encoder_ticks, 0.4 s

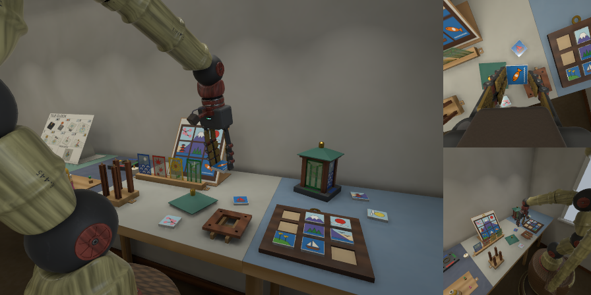R joints 18 -26 35 107 1 51 7, 441 -134 996, 21 -6 -98, -43 -90 -4, 51. Torso joints 65. Base. Camera -220 -323 1210, 93 27 -24, 27 -96 -2
2258,1753,2451,3260,2054,2630,2131,51,65,0,0,2048

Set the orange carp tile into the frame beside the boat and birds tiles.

2363,1860,2434,3181,2044,2736,2200,42,65,0,0,2048
